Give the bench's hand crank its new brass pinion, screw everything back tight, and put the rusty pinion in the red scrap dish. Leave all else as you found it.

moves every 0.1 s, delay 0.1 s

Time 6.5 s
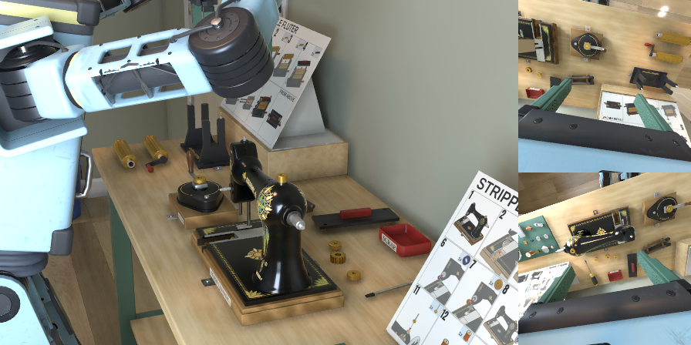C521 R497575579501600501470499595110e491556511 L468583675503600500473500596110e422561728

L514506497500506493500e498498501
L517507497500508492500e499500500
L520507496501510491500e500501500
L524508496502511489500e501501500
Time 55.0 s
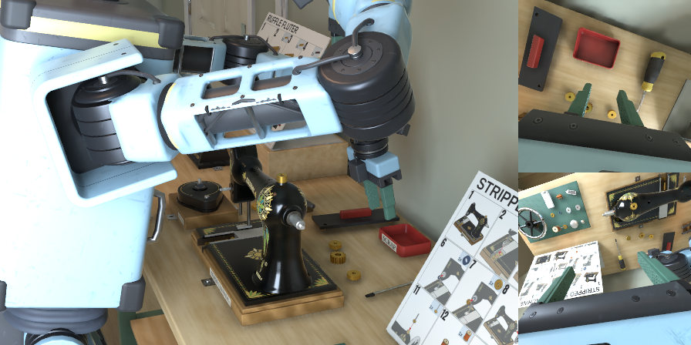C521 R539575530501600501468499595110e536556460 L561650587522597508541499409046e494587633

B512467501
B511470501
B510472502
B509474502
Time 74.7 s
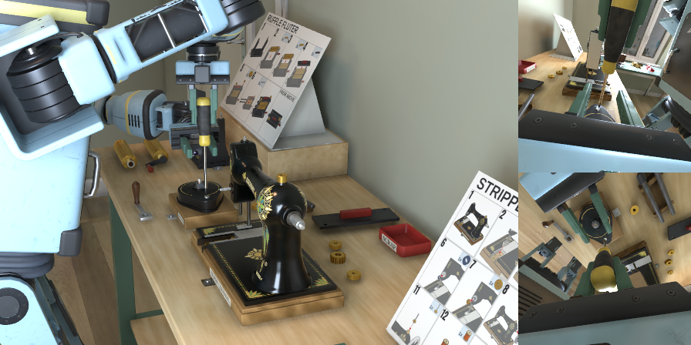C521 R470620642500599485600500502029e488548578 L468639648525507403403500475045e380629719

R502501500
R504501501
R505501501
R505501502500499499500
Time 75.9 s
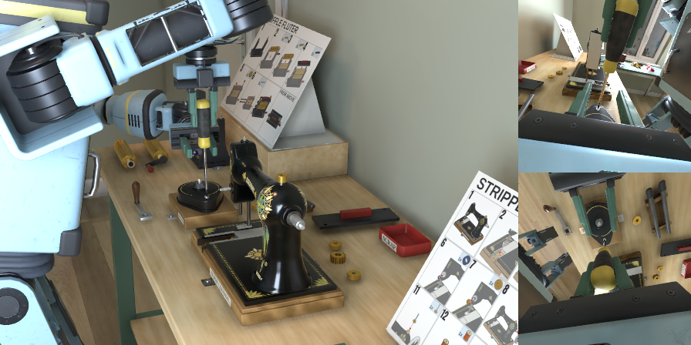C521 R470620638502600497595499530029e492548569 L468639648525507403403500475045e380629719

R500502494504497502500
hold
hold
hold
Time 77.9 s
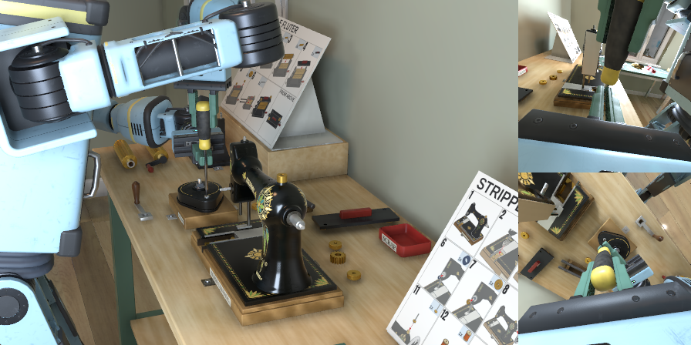C521 R471620637501600502400501505029e497560565 L471639634525507403403500475006e385633715

R499501501500471500500
hold
hold
R500499500501504500500
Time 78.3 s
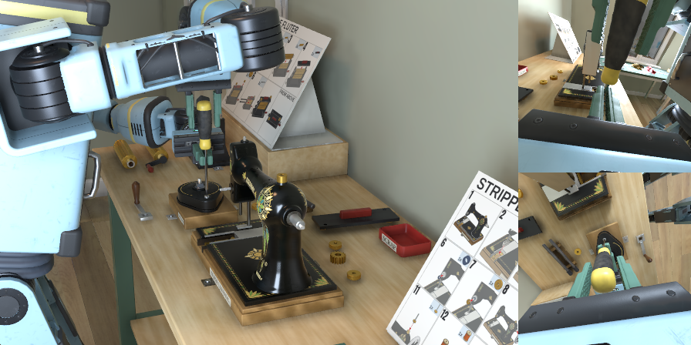C521 R471621637501600502402501479043e497561565 L471639634525506403403500475006e385633715

R500499500500522501500
R500500500500542501500
R500500500500551501500
R500500500500552501500e498492500
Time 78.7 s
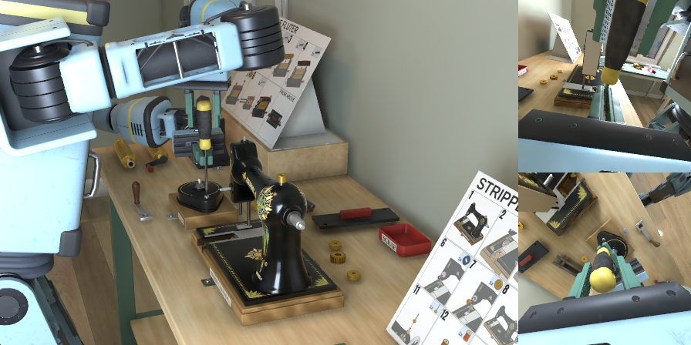C521 R470620637500600502405500532043e497560565 L471639634525506403403500475006e385633715

R501500500500552501500
R500500500500552501500
R500501500499553501500
R500500500499553500500e498490502
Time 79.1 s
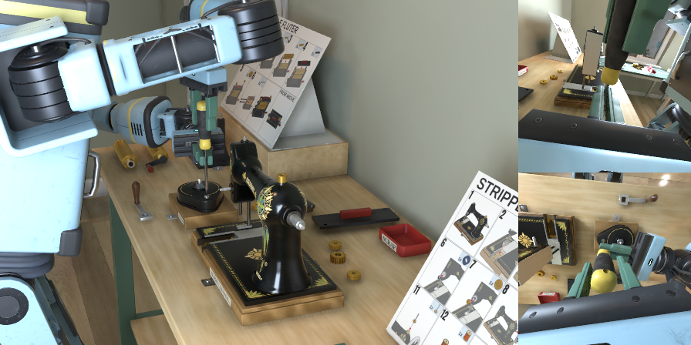C521 R471621637500600501457499590043e496557565 L471639634525506403403500475006e385633715

R500499500500552500500
R499500500500552501500
R500499500500552501500
R500500500500552501500e497490501
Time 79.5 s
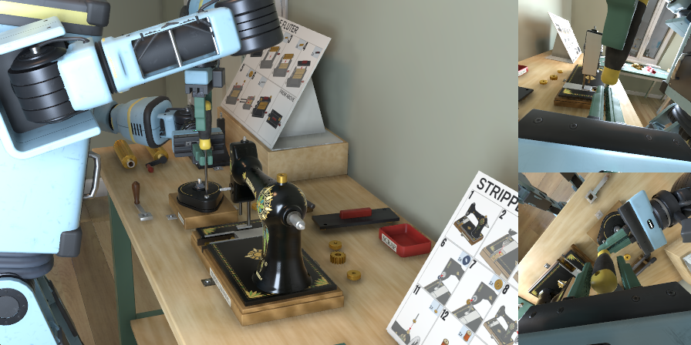C521 R471620637500600501535499594043e496554565 L471639634525506403403500475006e385633715

R500500500500552500500
R500500500499552500500
R500500500499552501500
R501500500500552500500
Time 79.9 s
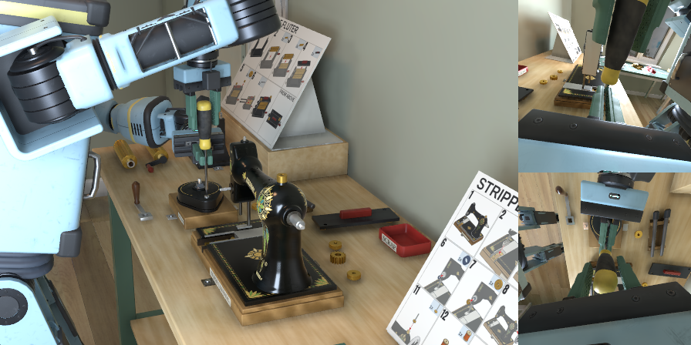C521 R471620637500600500592500540043e494549566 L471639634525506403403500475006e385633715

R500500500500552500500e495487501
R500500500500552500500
R500499500500552500500
R500500500499552500500
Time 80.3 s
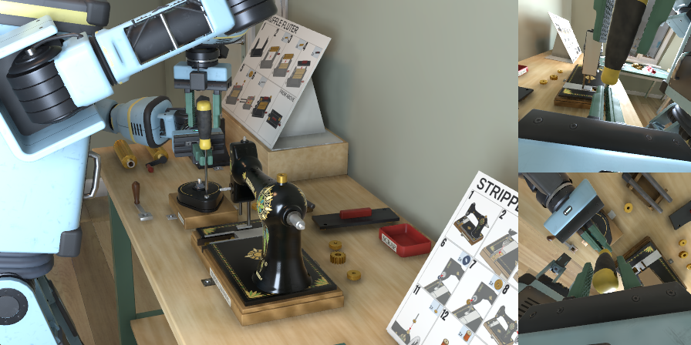C521 R471620637500600501593500462043e492544566 L471639634525506403403500475006e385633715

R500500500499552500500e492486504
R500500500500552500500
R500500500500552500500
R500501500499552500500
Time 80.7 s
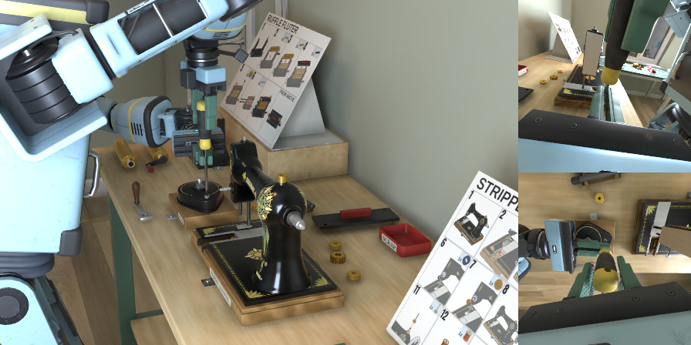C521 R470620637500600501537501407043e489538568 L471639634525506403403500475006e385633715

R500499500499552500500
R500499500500549500460e489484505
R500500500500530500460
R500500500500510500465
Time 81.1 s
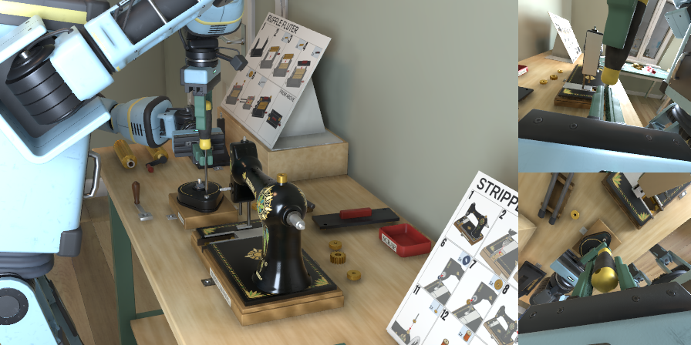C521 R471620637500600500472500404034e485532569 L471639635525506403403500475006e385633715

hold
hold
hold
R500501500500478500500
R500501500500456500500
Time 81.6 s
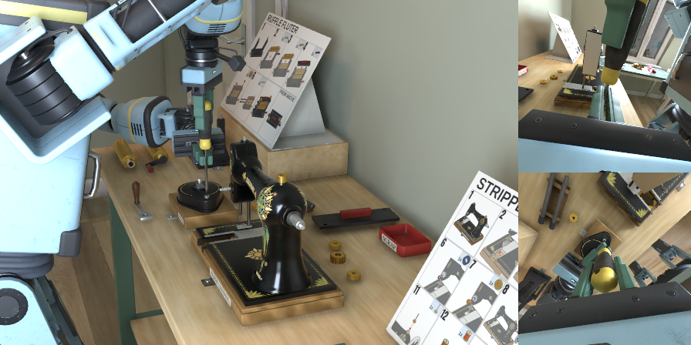C521 R470620637500600500484500401034e486533569 L471639635525507404403500475006e385633715

R500501500500449501500
R500501500500449501500
R500501500501449501500
R500501500501449501500
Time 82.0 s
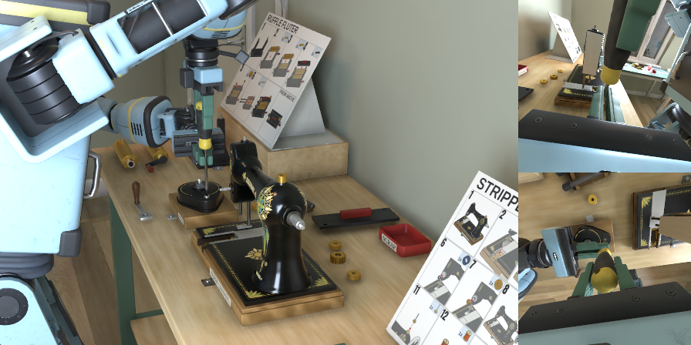C521 R471620637500600500557499418034e490540567 L471639635525507404403500475006e385633715

R500501501501448501500e506512497
R500501501501448501500
R499501501501448501500
R500501501501448501500
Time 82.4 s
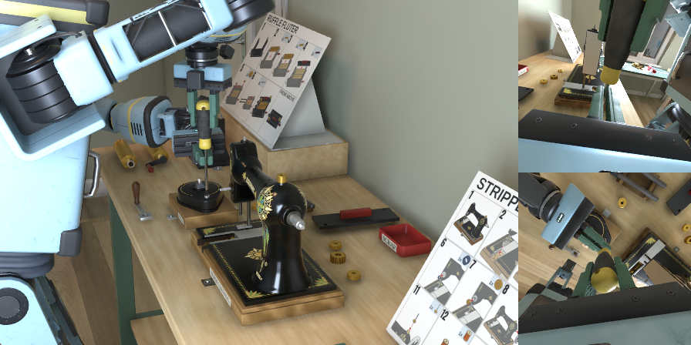C521 R471620637501600499599499483034e492545567 L471639635525507404403500475006e385633715

R500501501501449502500
R499501501501449502500
R499501500501449502500e504509498
R499501500501448502500
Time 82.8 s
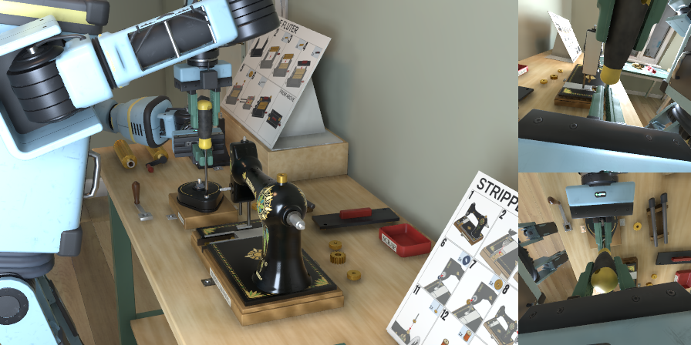C521 R471620637501600499582499557034e494550566 L471639634525507403403500475006e385633715

R498501500500448502500
R498501500500449502500
R499501500500449502500
R499501500500448502500
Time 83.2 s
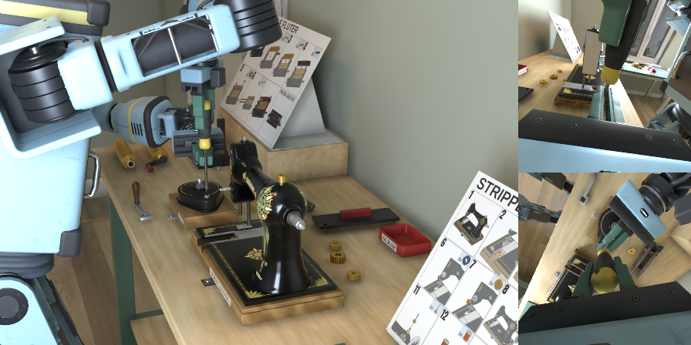C521 R471620637501600500517500599034e496554566 L471639634525507404403500475006e385633715

R498501500500449502500e502507499
R498501500500449502500
R498501499500449501500
R499501499500449501500
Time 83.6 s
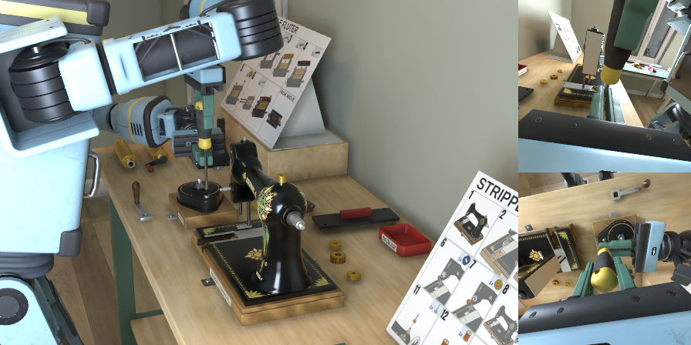C521 R471620637502600500443501582034e496557566 L471639634525507404403500475006e385633715

R499501499500449502500
R499501500499448501500
R499501500499448501500e501504501
R499501499500452501510
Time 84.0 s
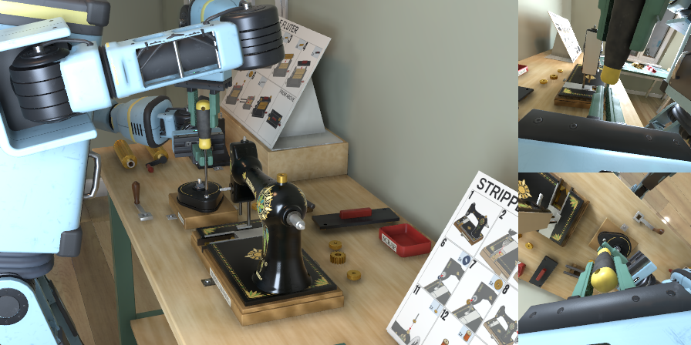C521 R471620638501600500402501517034e497560565 L471639634525507404403500475006e385633715

R499501499500471501500
R500501500500490500500
hold
R499500500500504500500
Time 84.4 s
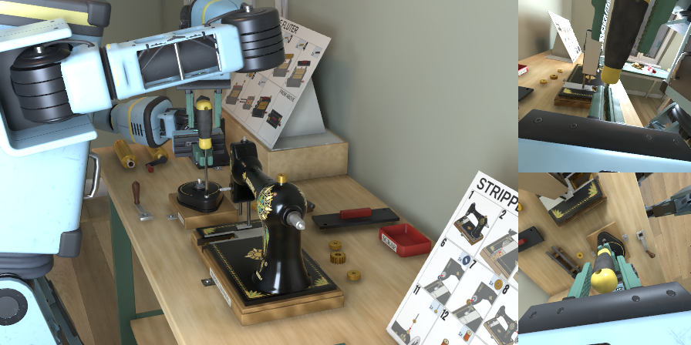C521 R471620637500600501400500491044e497561565 L471639635525507403403500475006e385633715

R499500500500523500500
R500500500499543500500
R500500500499552500500
R500500500500553500500e498492499
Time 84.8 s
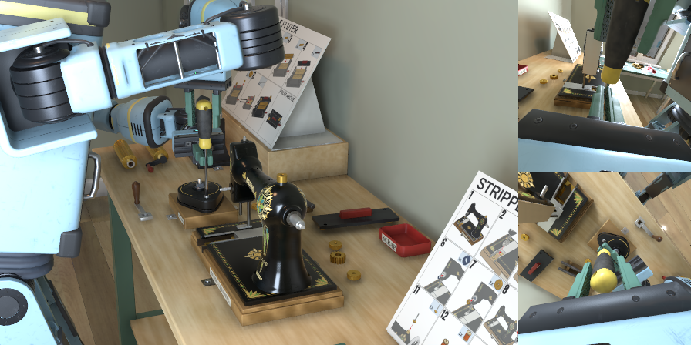C521 R471620637500600500410501544044e497560566 L471639634525507403403500475006e385633715

R500500500500553500500
R500500500500553500500
R500501500500553500500
R500499500500553500500e498490500
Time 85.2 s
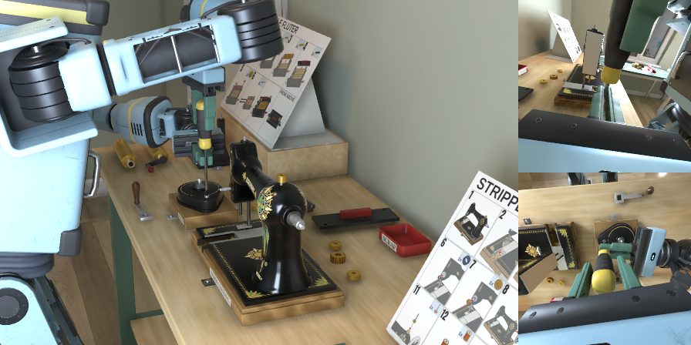C521 R471620637500600500470500595044e496557565 L471639634525507403403500475006e385633715

R500499500500553500500
R500500500500553500500
R500500499499553500500
R500500500499553500500e497489501
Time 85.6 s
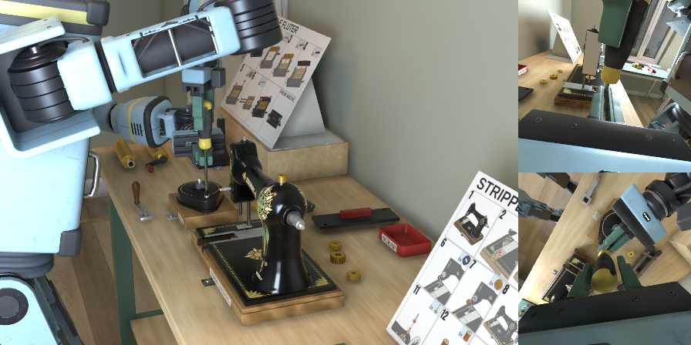C521 R470620637500600500549500587044e495553566 L471639634525507403403500475006e385633715

R500500500500553499500
R500500500500553499500
R500500500500553500500
R500500500500553500500
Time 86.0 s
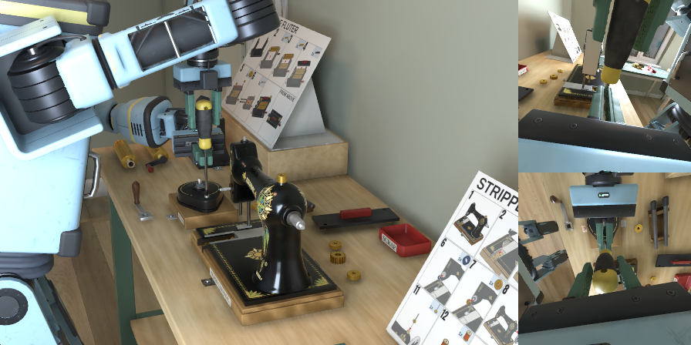C521 R470620637500600500597500524044e494549566 L471639634525507403403500475006e385633715

R500500500500553500500e494486502
R500500500500553500500
R500499500499553500500
R500500500499553500500
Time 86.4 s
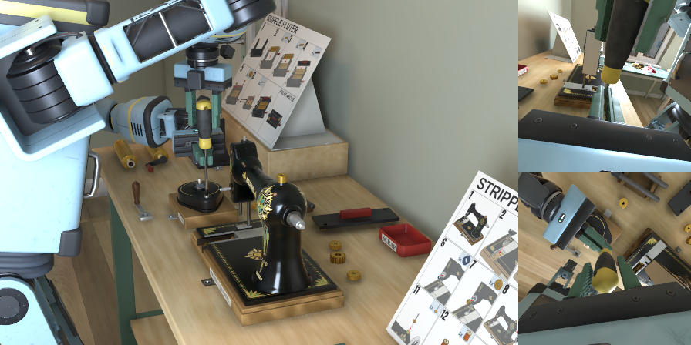C521 R470620637499600500584500446044e491543567 L471639634525507403403500475006e385633715

R501500500500553499500
R500500500500553499500
R500500500500553500500e490484505
R500500500499553500500
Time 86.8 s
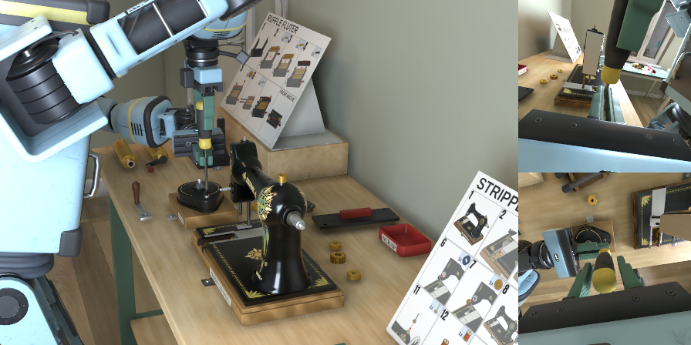C521 R471620637500600500519500402044e488537568 L471639634525507403403500475006e385633715

R500500500499553500500
R500500500500549500500
R500500499500530500500
R500499499500510500500
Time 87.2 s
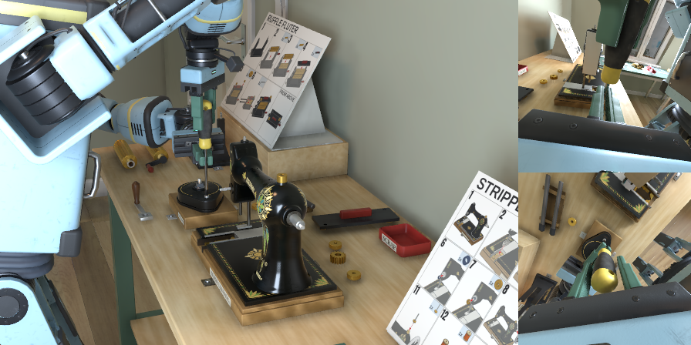C521 R471620637500600500454500411044e484531570 L471639634525507403403500475006e385633715

hold
R500500501500500500460
R500500500500500500460
R500500500500500500465
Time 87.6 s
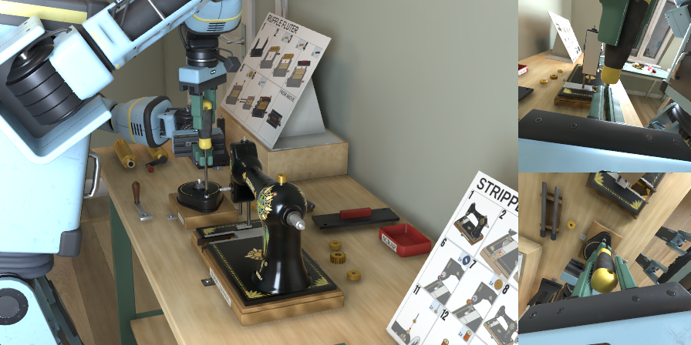C521 R471620637500600500452500412033e484531570 L471639634525507403403500475006e385633715

hold
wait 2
R500501500500477500500
R500501500500454500500
R500501500500447500500
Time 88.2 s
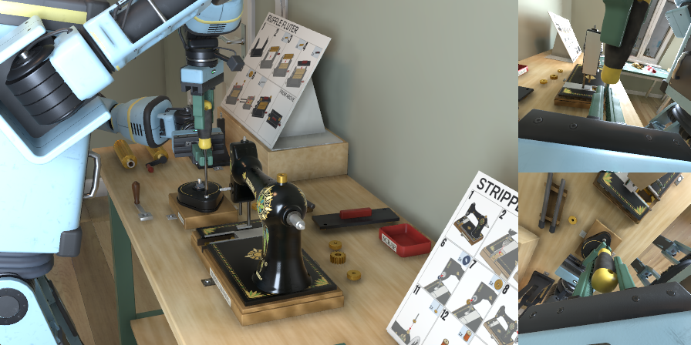C521 R471620637500600500485500401033e486534569 L471639634525507404403500475006e385633715

R500501500501447501500
R500501500501447501500
R500501500501447501500e508513496
R500501500501446501500
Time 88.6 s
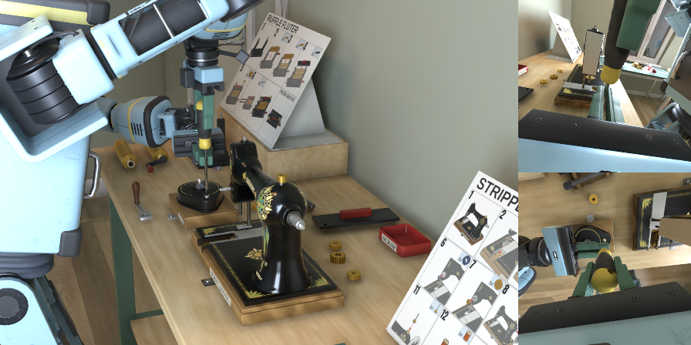C521 R471620637500600499561500421033e490541567 L471639634525507403403500475006e385633715

R499501501501447501500
R499501501501447501500
R499501501501446501500
R499501500501446502500e505511497
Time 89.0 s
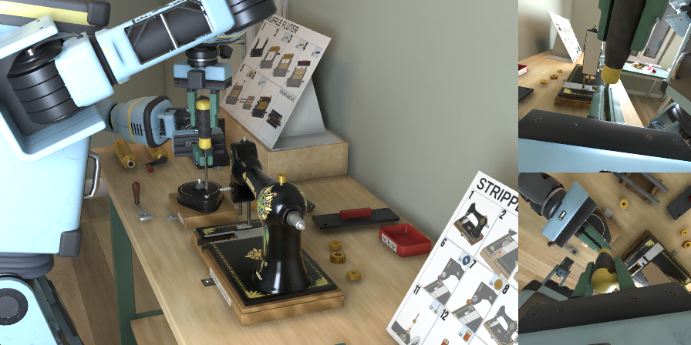C521 R471620637501600499599499490033e493547567 L471639634525507404403500475006e385633715

R499501500501447502500
R499501501501447502500
R499501501500447502500
R499501500500446502500
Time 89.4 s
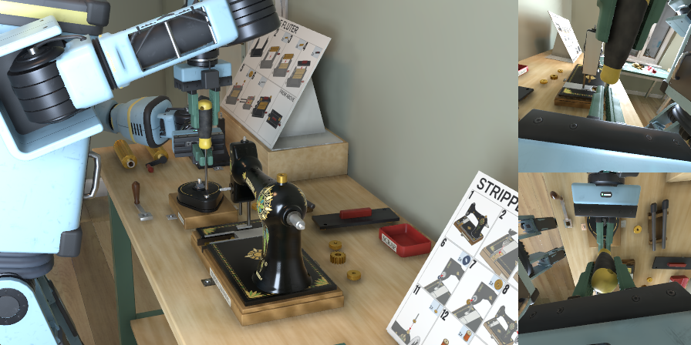C521 R471620637501600499576500565033e494551566 L471639635525507404403500475006e385633715

R499501500501447502500e504511497
R498501500500447502500
R498501500500447502500
R499501500500447502500
